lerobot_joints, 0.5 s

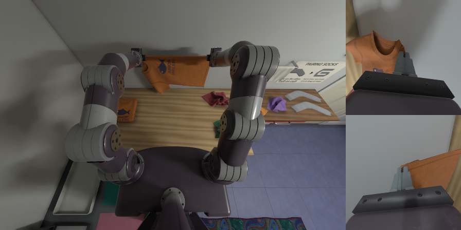R joints 5 35 1 92 -4 -9 -91, 701 -235 1199, 86 -8 -50, -50 -4 -86, 4. L joints 1 12 50 57 14 1 -106, 699 212 1194, 86 1 -50, 50 0 86, 3. Torso joints 789. Base. Head 0 60. Camera 10 16 1650, 50 -1 -87, 0 -100 1
{"right_j1.pos": 5.4, "right_j2.pos": 35.3, "right_j3.pos": 1.0, "right_j4.pos": 92.3, "right_j5.pos": -3.8, "right_j6.pos": -9.0, "right_j7.pos": -91.0, "right_grip.pos": 4, "left_j1.pos": 1.1, "left_j2.pos": 12.2, "left_j3.pos": 50.3, "left_j4.pos": 56.8, "left_j5.pos": 14.5, "left_j6.pos": 0.8, "left_j7.pos": -105.6, "left_grip.pos": 4, "t1.pos": 789.3, "forward.pos": 0.0, "left.pos": 0.0, "turn_left.pos": 0.0, "pan.pos": 0.0, "tilt.pos": 60.1}

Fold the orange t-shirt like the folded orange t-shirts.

{"right_j1.pos": 5.4, "right_j2.pos": 35.3, "right_j3.pos": 1.1, "right_j4.pos": 92.4, "right_j5.pos": -3.5, "right_j6.pos": -9.1, "right_j7.pos": -91.2, "right_grip.pos": 0, "left_j1.pos": 1.0, "left_j2.pos": 12.4, "left_j3.pos": 49.3, "left_j4.pos": 58.1, "left_j5.pos": 14.3, "left_j6.pos": 0.2, "left_j7.pos": -105.3, "left_grip.pos": 0, "t1.pos": 789.3, "forward.pos": 0.0, "left.pos": 0.0, "turn_left.pos": 0.0, "pan.pos": 0.0, "tilt.pos": 60.1}
